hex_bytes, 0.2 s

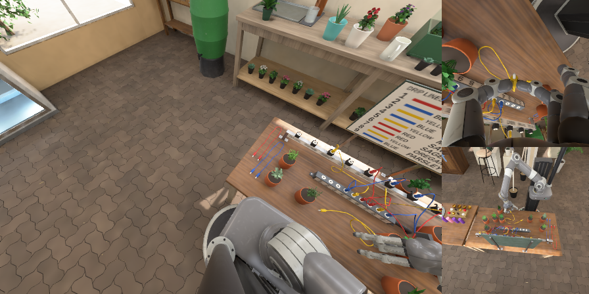R 647 708 -48, -16 97 20, -99 -15 -4, 6, tips 0 -17 159, 30 92 177, 0 12 161, -30 92 177. Base. Head 35 61. Camera 858, 0 87 49, 100 0 0

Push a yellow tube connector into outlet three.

8C08608EB82173E87AFFF8008267E58008008008007C07CD80080E7FB800800800800800
